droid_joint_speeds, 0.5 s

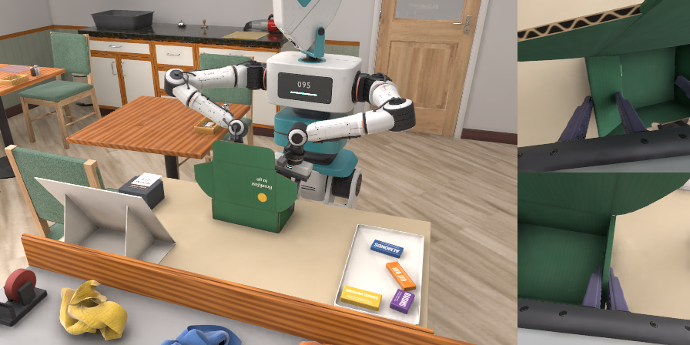R joints 94 47 -124 132 40 -68 98, 420 -188 29, 47 0 -88, 4 -100 2, 9. L joints 94 26 -106 105 -88 65 -100, 417 33 68, 1 -18 -98, 5 -98 18, 47. Torso joints 338. Base. Camera 1638 511 845, -81 -38 -45, -42 91 -1

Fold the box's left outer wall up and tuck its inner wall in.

[0.00, 0.00, 0.00, 0.00, 0.00, 0.00, 0.00, 0.96, 0.07, -0.32, -0.24, 0.08, -0.39, 0.13, 0.52, 0.79, 0.001, 0.000, 0.000, 0.000]
